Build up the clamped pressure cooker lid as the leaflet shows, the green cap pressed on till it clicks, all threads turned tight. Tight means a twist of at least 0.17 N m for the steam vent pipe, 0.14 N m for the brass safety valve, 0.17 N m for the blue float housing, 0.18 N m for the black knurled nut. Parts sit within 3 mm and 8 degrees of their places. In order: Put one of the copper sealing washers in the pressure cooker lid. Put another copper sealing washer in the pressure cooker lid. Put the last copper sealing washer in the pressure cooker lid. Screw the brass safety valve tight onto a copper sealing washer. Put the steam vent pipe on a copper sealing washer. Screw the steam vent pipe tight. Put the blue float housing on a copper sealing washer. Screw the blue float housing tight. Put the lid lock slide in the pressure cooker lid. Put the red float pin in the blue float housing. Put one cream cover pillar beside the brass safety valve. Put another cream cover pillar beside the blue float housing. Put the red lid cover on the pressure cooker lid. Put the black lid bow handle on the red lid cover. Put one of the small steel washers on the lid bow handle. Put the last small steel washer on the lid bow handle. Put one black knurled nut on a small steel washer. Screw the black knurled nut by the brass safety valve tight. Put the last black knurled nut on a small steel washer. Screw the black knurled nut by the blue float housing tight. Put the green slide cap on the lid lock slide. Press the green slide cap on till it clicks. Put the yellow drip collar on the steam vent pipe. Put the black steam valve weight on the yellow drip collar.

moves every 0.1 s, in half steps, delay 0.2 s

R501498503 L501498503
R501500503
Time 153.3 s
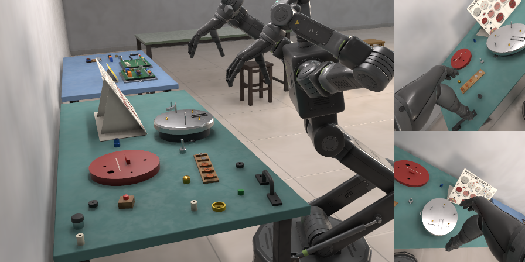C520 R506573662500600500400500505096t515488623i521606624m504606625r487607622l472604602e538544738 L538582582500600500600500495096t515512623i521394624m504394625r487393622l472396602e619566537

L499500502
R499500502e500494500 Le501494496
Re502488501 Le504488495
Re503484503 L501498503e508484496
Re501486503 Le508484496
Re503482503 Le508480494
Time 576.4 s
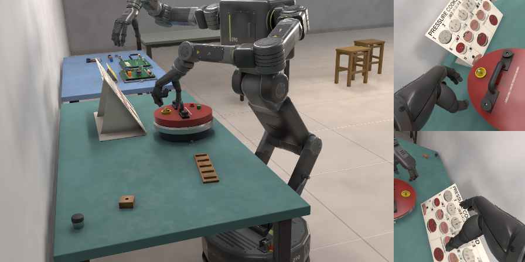C520 R426564711500600500447500415096t515488623i521606624m504606625r487607622l472604602e459547800 L469613637500600500596500470051t515486625i523420626m507420626r490460566l479461559e557562584

L590500420500486497500
L597504430500486497500
L602510442500488500500
L603522456500488500500
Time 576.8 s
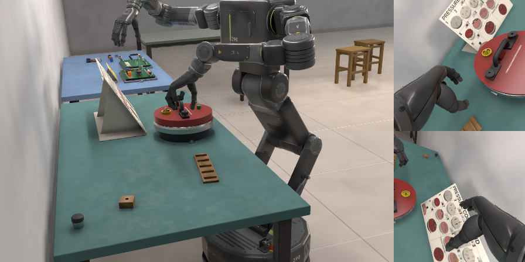C520 R426564711500600500447500415096t515488623i521606624m504606625r487607622l472604602e459547800 L485611619500600500598500480051t515486625i523420626m507420626r490460566l478461559e579559578

L580522475500490500500
L542514489
hold
hold
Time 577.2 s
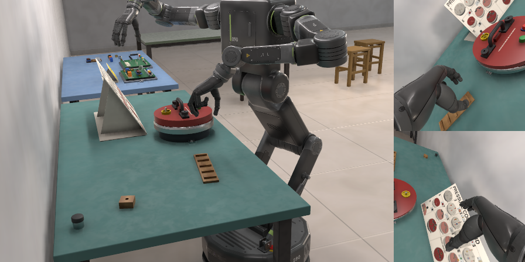C520 R426564711500600500447500415096t515488623i521606624m504606625r487607622l472604602e459546800 L504615610499600500599501489051t515486625i523420626m507420626r490460566l478461559e601558578

hold
L500498500
hold
B502502497
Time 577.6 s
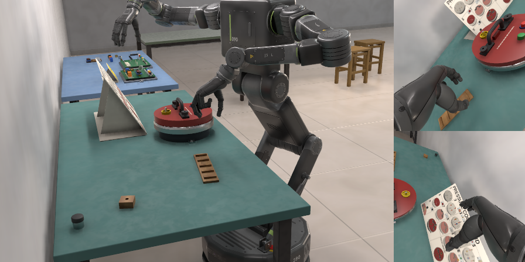C520 R426564711500600500447500415096t515488623i521606624m504606625r487607622l472604602e459547800 L505616610500600500599500489051t515486625i523420626m507420626r490460566l478461559e602558578

B509509487
B520518474
B530527461
B538534450
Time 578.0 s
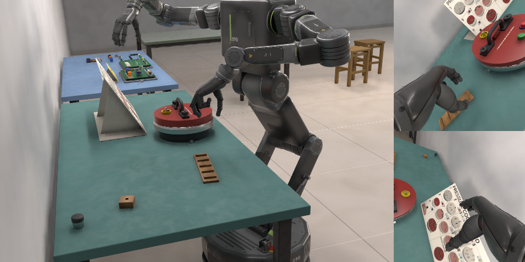C520 R426564712500600499446499416096t515488623i521606624m504606625r487607622l472604602e460547800 L504615610500600500599500488051t515486625i523420626m507420626r490460566l478461559e600558575

B544539442
B547541439
B548541438
B546539441
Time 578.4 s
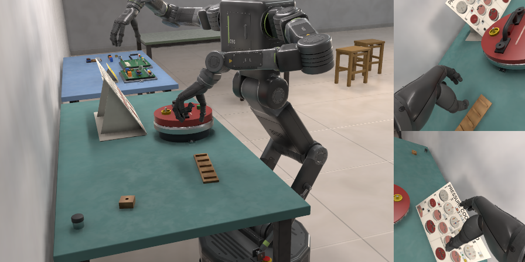C520 R425564708500600500435500424096t515488623i521606624m504606625r487607622l472604602e469547792 L487616596500600500597500474051t515486625i523420626m507420626r490460566l478461559e578558551

B541535447
B532528457
B524521468
B513513481
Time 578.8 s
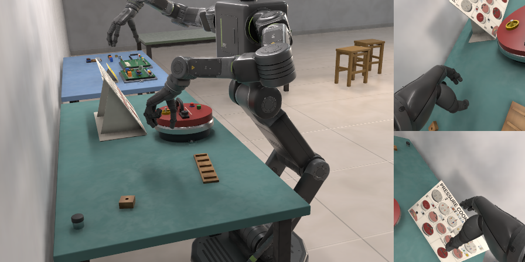C520 R421564706500600500423500436096t515488623i521606624m504606625r487607622l472604602e481546781 L464616585500600501591500458051t515486625i523420626m507420626r490460566l478461559e546558525

hold
hold
hold
hold
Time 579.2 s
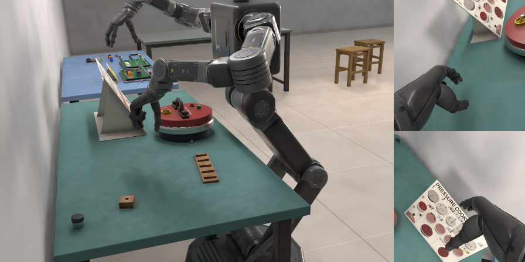C520 R420564706500600500419500441096t515488623i521606624m504606625r487607622l472604602e486546777 L455616582500600501588500452051t515486625i523420626m507420626r490460566l478461559e533558517

hold
hold
hold
hold
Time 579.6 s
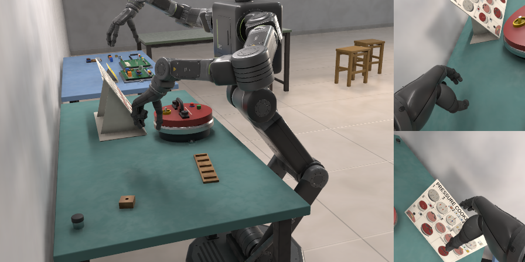C520 R421564707500600500419500441096t515488623i521606624m504606625r487607622l472604602e485547777 L456615583500600500588500452051t515486625i523420626m507420626r490460566l478461559e533558517

hold
L491488479500494500500t500496500i500504500m500504500
L481480453500486500500t500495499i500503499m500503499
L467482424500476500500t500498500m500502500
